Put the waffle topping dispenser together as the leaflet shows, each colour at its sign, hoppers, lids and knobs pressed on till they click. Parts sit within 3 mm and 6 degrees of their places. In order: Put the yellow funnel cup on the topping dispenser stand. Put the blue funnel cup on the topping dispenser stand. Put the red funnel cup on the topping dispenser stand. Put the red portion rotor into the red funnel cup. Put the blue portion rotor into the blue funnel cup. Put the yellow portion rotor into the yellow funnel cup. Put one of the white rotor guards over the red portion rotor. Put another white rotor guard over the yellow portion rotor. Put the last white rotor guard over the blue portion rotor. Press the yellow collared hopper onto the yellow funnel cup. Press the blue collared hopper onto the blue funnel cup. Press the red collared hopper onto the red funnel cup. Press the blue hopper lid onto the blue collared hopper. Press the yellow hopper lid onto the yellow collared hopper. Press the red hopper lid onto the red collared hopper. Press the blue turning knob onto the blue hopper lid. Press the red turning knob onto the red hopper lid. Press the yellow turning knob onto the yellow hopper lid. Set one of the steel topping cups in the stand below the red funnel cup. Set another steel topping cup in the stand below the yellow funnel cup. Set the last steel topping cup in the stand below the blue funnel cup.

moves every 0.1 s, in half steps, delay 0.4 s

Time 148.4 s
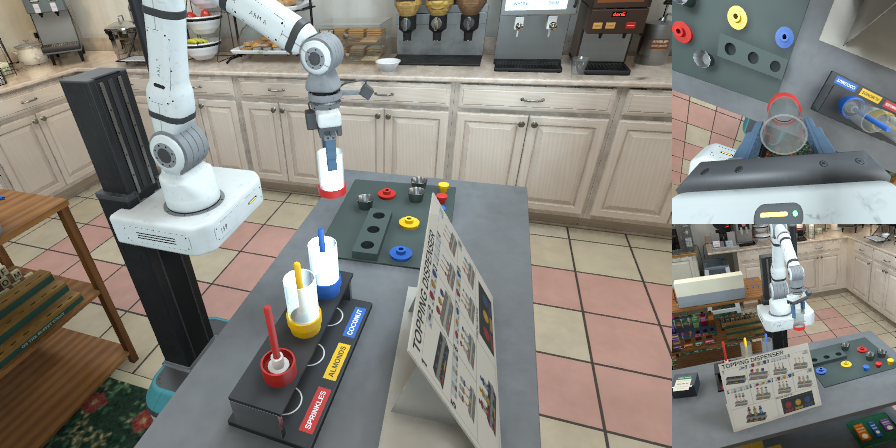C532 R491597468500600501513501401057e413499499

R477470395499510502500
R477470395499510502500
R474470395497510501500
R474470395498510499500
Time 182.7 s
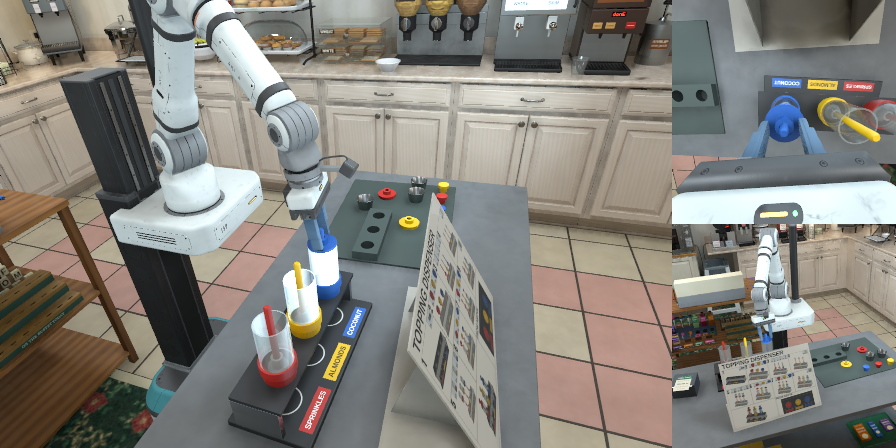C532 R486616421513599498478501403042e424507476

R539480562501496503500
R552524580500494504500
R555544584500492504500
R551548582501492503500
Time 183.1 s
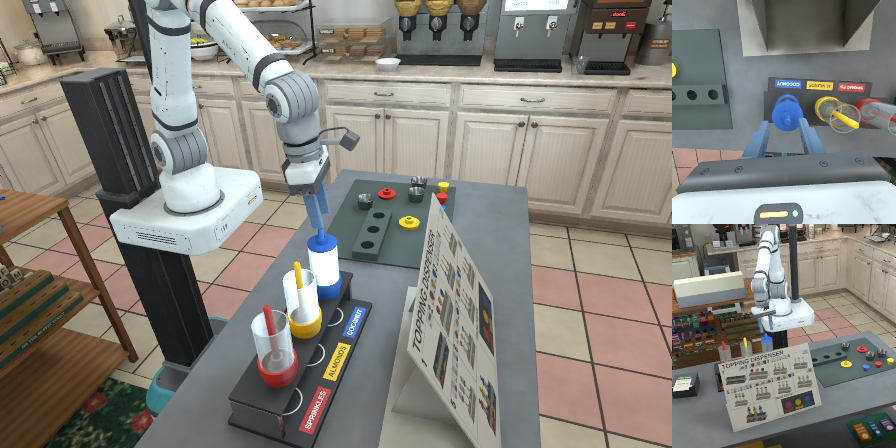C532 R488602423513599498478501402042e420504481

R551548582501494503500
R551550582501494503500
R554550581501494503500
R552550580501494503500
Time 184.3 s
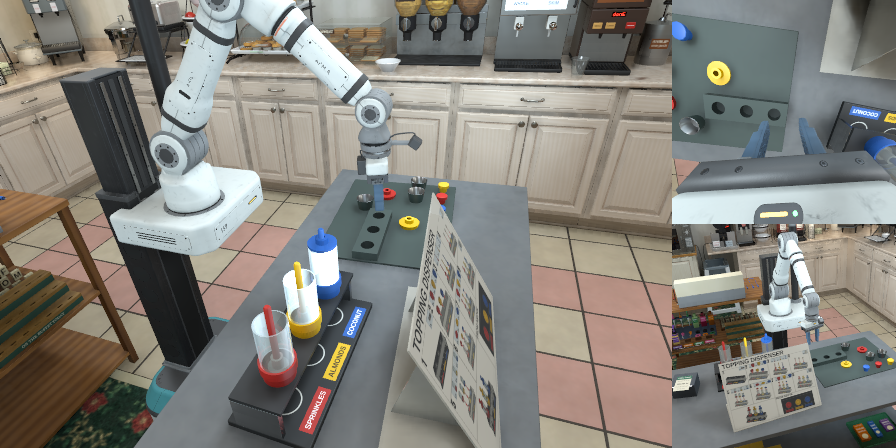C532 R521628474505600499493499400042e445512492

R552550580501492503500
R550552579502494501500
R547554573502494501500
R536554556502496501500
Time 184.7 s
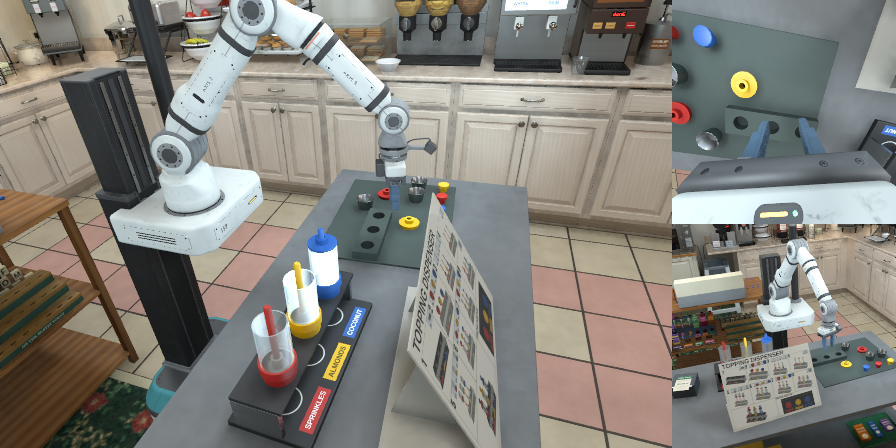C532 R532639491502600499497499400042e458520498

R520550531
R507536513
R501516503500500500500
hold
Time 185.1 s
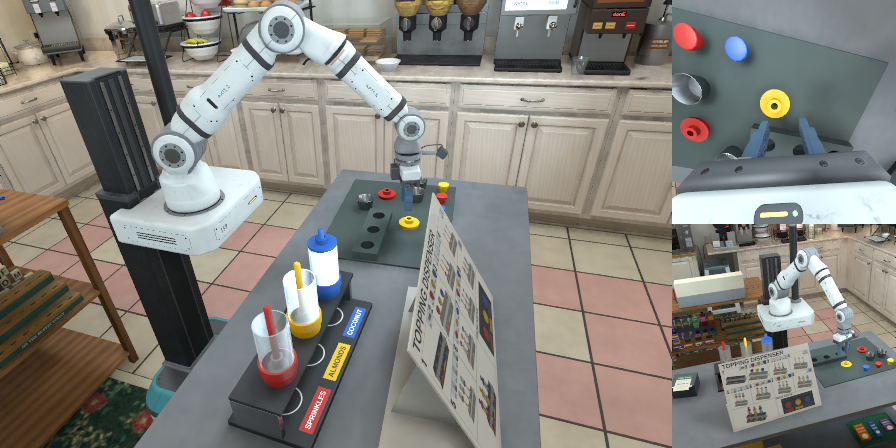C532 R543650507500600500502500400042e470531506

hold
hold
hold
R500518500
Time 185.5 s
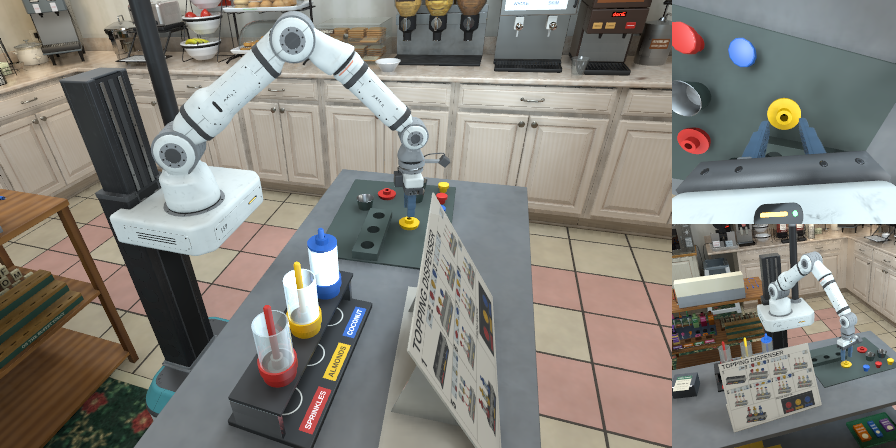C532 R545657510500600500502500400042e474537508

R500536500
R502542501
R502534501
R500520500
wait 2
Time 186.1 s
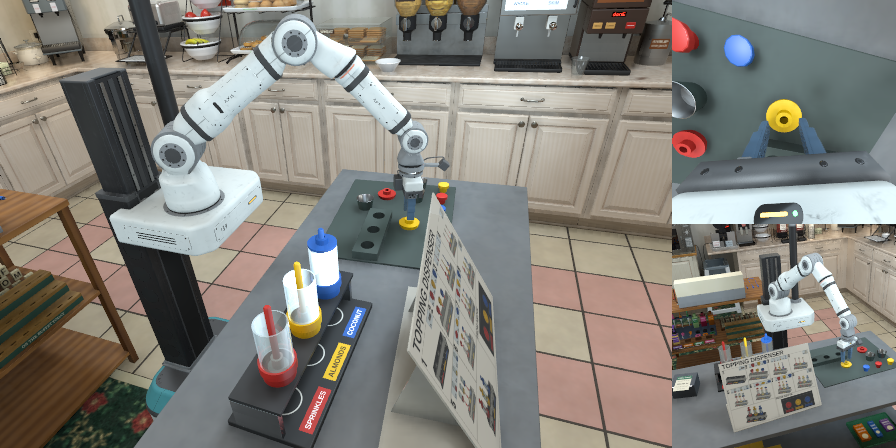C532 R544660510500600500502500400042e476539508

hold
hold
R500500500500500500469
hold
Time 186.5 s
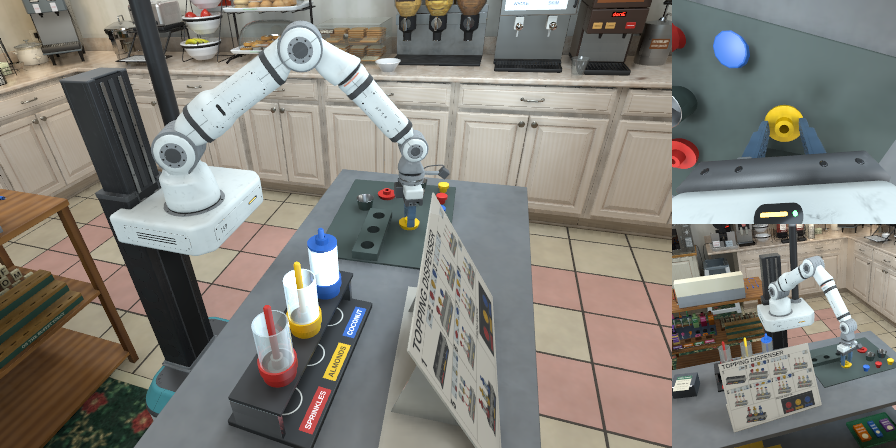C532 R545665510500600500502500400042e478542508

hold
hold
hold
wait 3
R500486500
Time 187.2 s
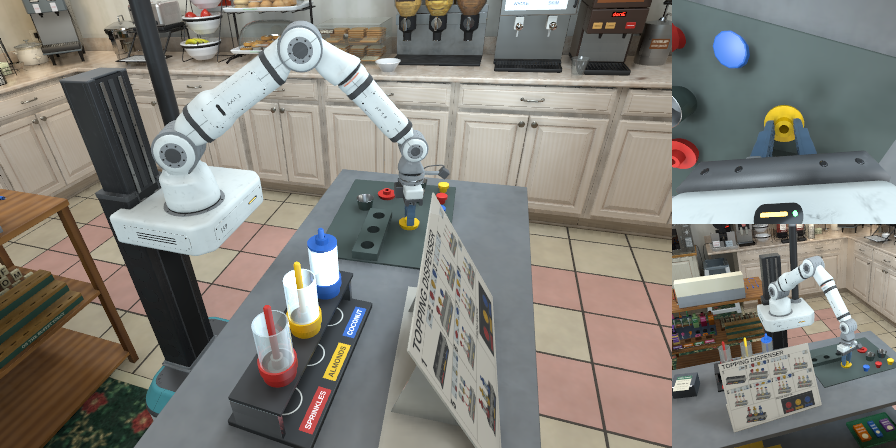C532 R545665510500600500502500400024e478542508

R500462500
R497434496
R494410490
R487400477
R478402461500502500500
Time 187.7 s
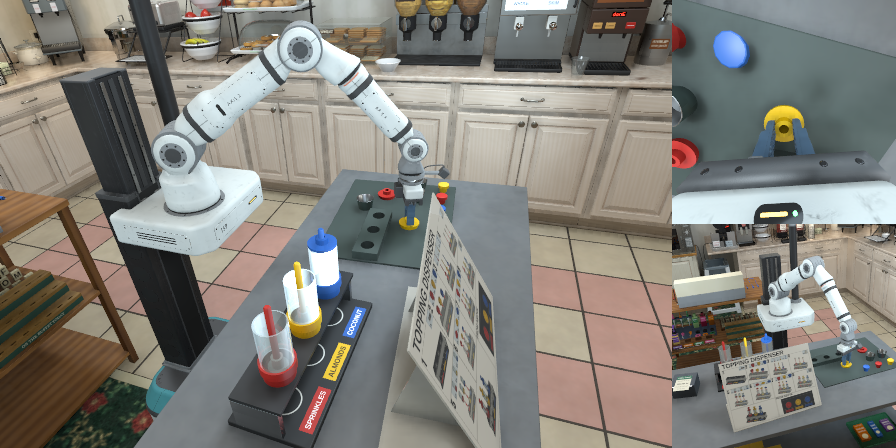C532 R545664510500600500502500400024e478542508

R469414443500504500500
R463426430500504500500
R457442420499506502500
R455452415499506502500
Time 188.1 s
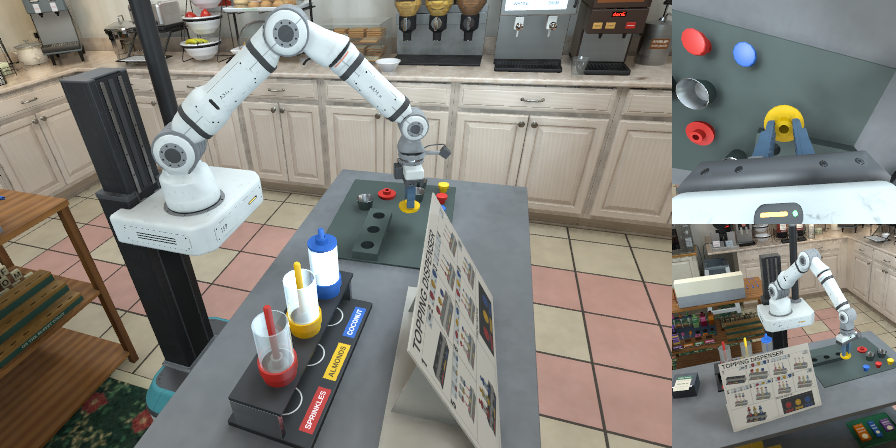C532 R544650509500600500502500400024e470532507

R453460409500506500500
R452462408500506500500
R451462410500506500500
R451462410499506502500
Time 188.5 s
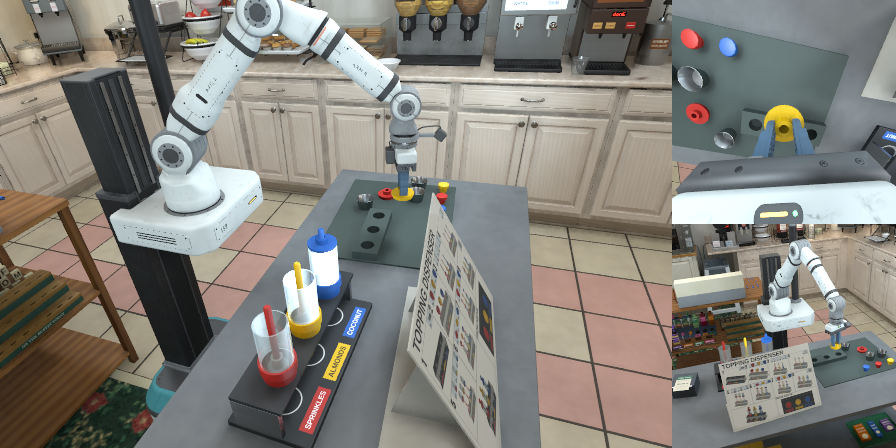C532 R536631494500600500499500400024e459521500

R452464408499506502500
R452462408500506500500
R452462408500506500500
R451462410
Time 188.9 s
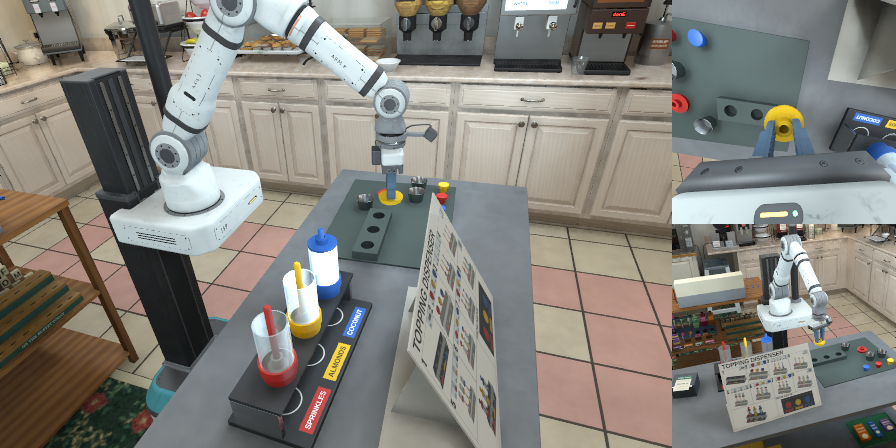C532 R526623474501600501494501400024e449515493

R453462409497506501500
R453462409499506502500
R452462408500506500500
R451464410500506500500
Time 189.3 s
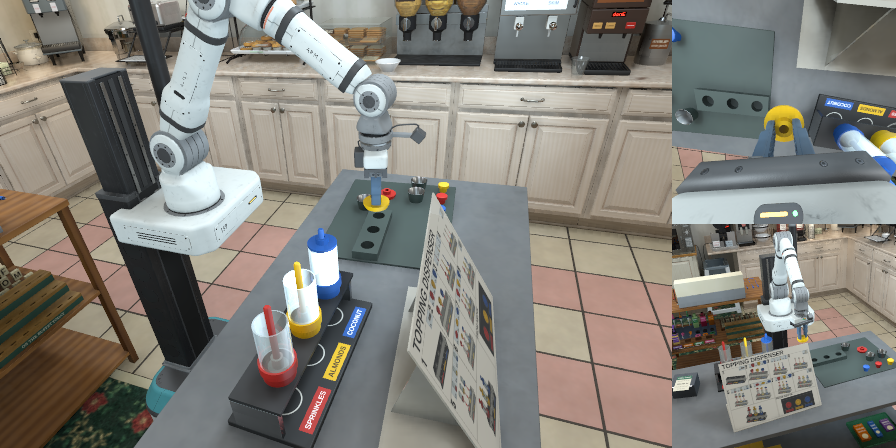C532 R515615455500600501490501401024e441511486

R451462410498506499500
R452462408497506501500
R452462408499506502500
R452464408500506500500
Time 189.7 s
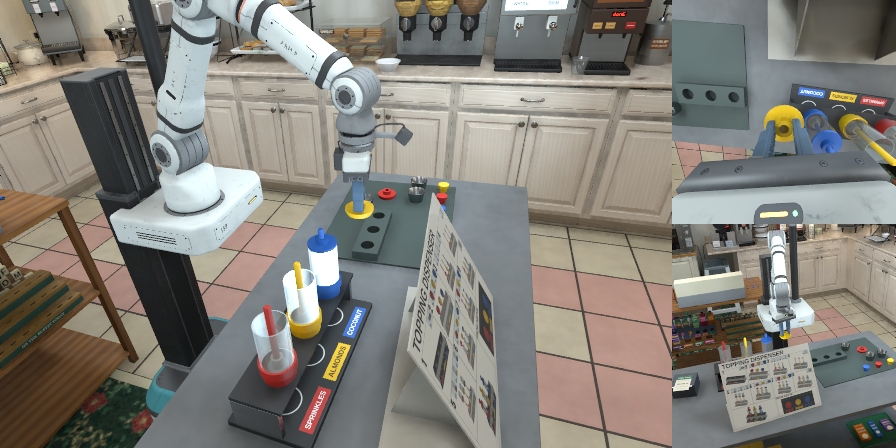C532 R505607435500600501486501401023e434509480

R452464408500506500500
R451464410500506500500
R459484424
R473514449499502502500
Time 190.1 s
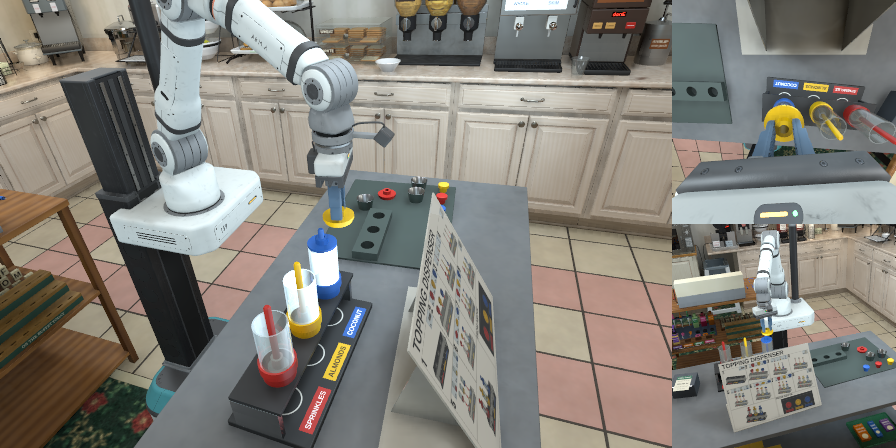C532 R494598415500600500481500402023e429509474

R486532475497502501500
R496528491
R498516499
hold
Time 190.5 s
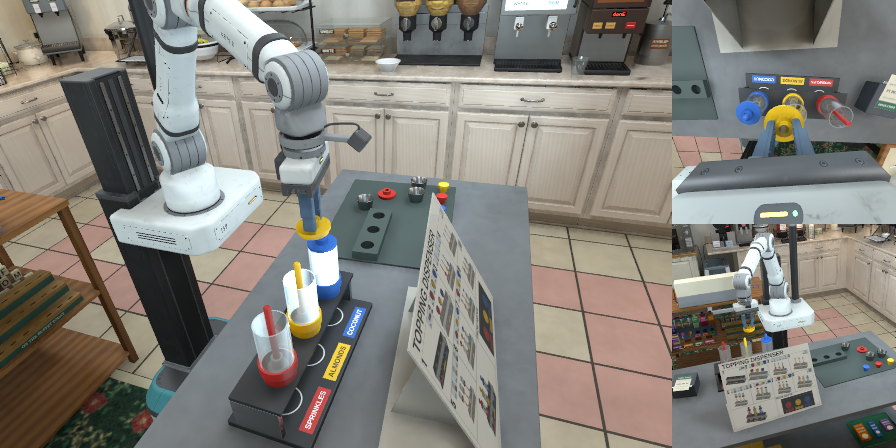C532 R484592397500600501478501403023e427512466

hold
hold
hold
hold
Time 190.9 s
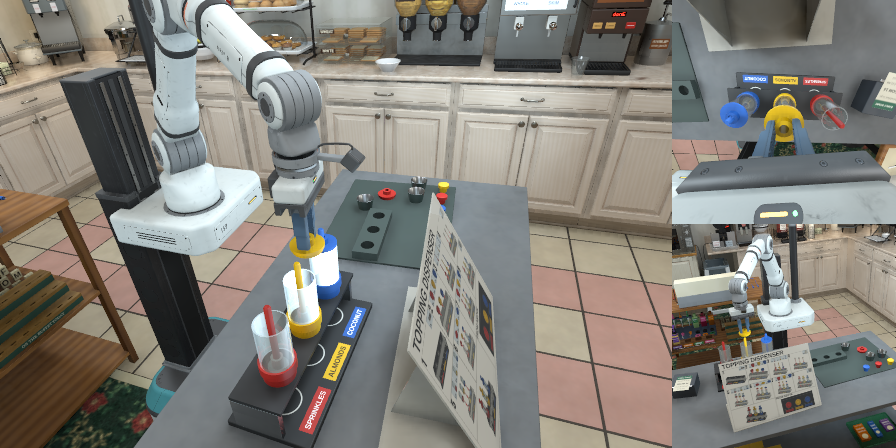C532 R482598393500600500477500403023e427513464

R484512505
R468524508
R468530508
R479532505
R492528502
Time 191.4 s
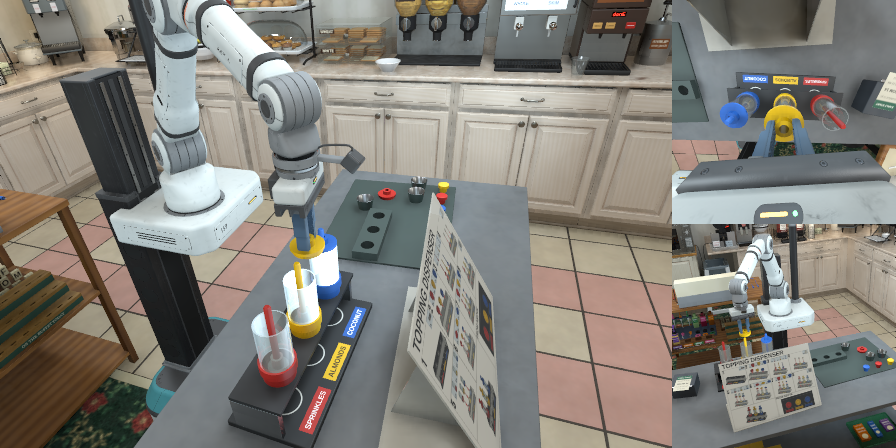C532 R482598394500600500477500403023e427513464

R497520501
R500514500
R500512500
hold
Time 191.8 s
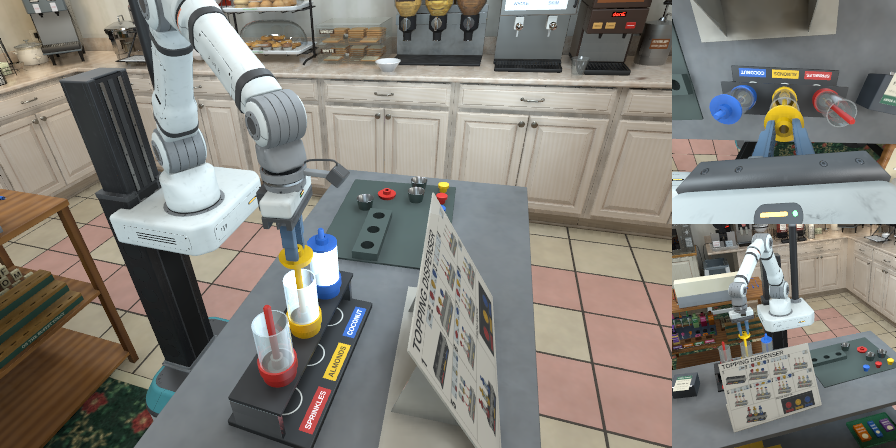C532 R477605395500600500477500403023e425512464

R500502500
hold
hold
hold
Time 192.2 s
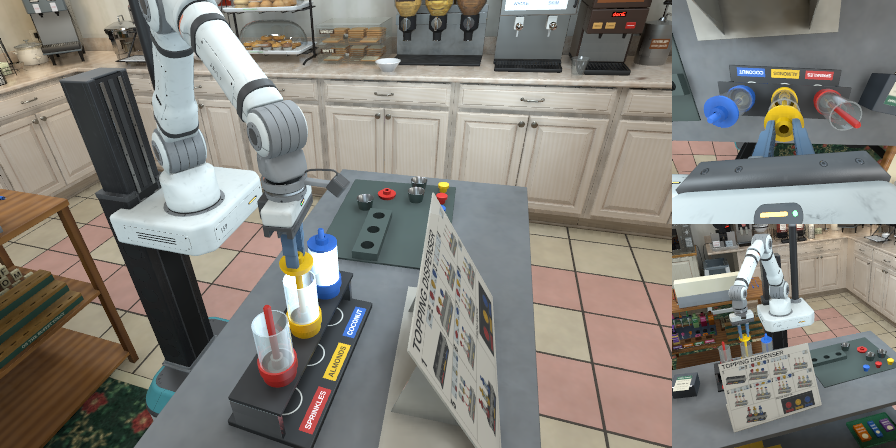C532 R477608395500600500477500403023e426513463

R500508500
R500518500
R502522501
R502520501
R500516500
R498512499
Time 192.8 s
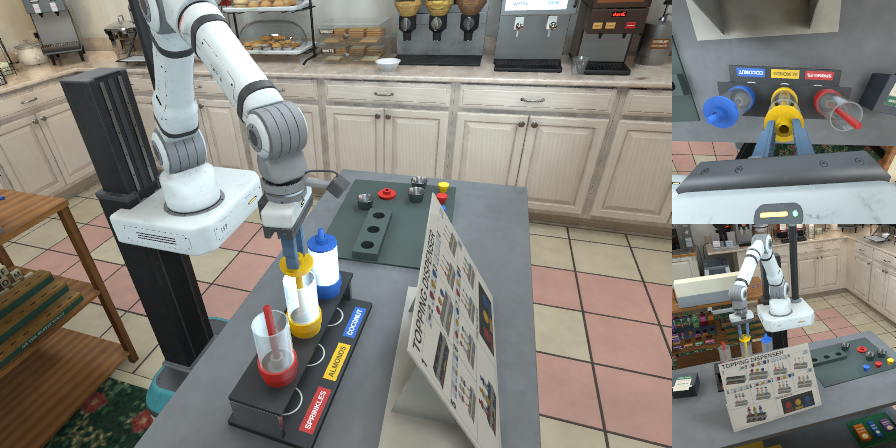C532 R477609395500600500477500403023e426513463

R498510499
R500508500
R500506500
R500506500
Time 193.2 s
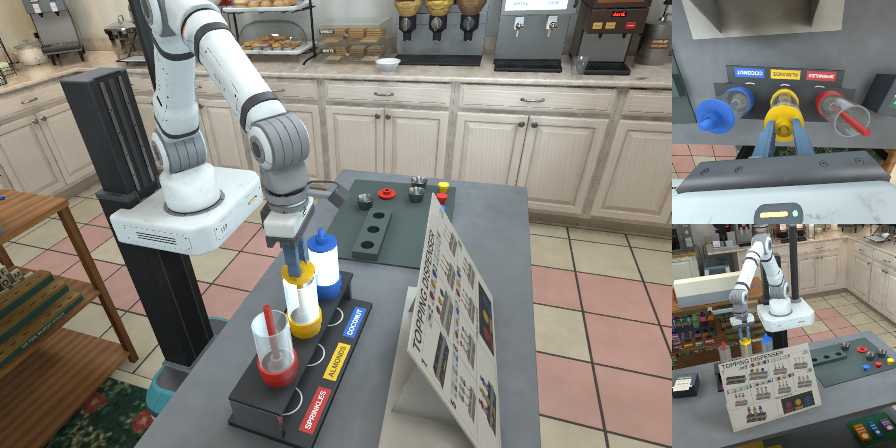C532 R477613395500600500477500403023e427514462

R499508502
R500508500
R500504500
hold
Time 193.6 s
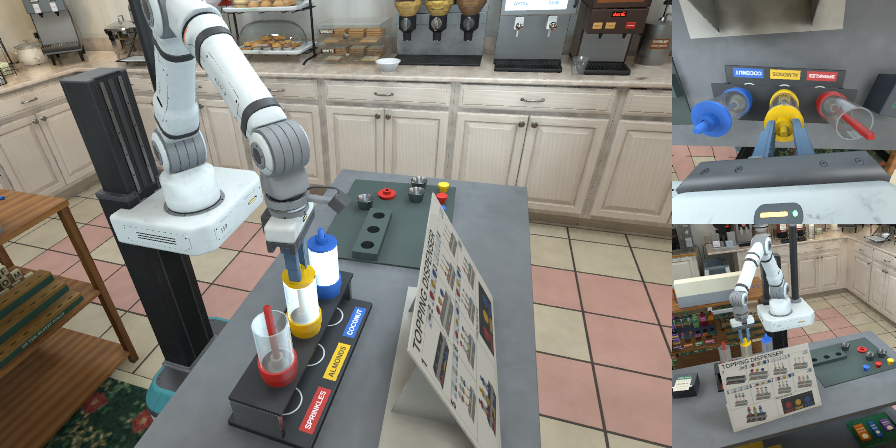C532 R477615395500600500477500403023e427514461

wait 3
R500510500
R500518500
R500526500
R500532500
R499534502
